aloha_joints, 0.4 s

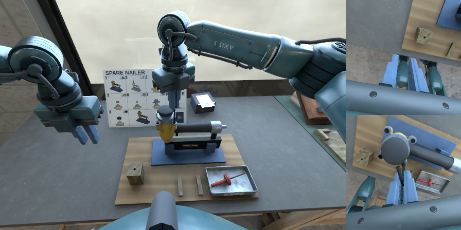R joints 96 16 -84 85 -84 99 -143, 473 -27 307, 0 0 -100, 54 -84 0, 4. L joints 117 54 -107 124 -75 85 -114, 365 201 288, 1 -1 -100, -1 -100 1, 19. Torso joints 458. Base. Head -3 42. Camera 112 -4 592, 74 -4 -67, -5 -100 0
[2.034, 0.951, -1.875, 2.169, -1.316, 1.479, -1.983, 0.18, 1.680, 0.286, -1.459, 1.483, -1.475, 1.721, -2.504, 0.04, 0.458, 0.000, 0.000, 0.000, -0.052, 0.739]

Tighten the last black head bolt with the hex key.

[2.034, 0.951, -1.875, 2.169, -1.315, 1.479, -1.984, 0.18, 1.690, 0.289, -1.479, 1.477, -1.457, 1.710, -1.679, 0.00, 0.458, 0.000, 0.000, 0.000, -0.052, 0.739]
